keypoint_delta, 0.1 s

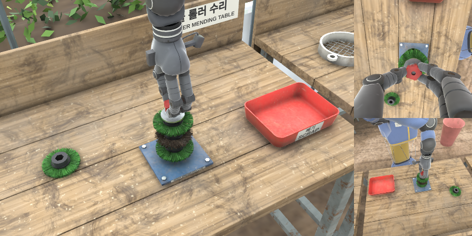R -33 560 680, 0 100 0, 45 0 -89, 22, tips 0 -24 176, 15 20 177, -15 22 177. Base. Camera 746, -3 67 74, 100 4 0

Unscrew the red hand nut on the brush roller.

R498499498497501479502501521t500515495i500493498m500490497 B500500500
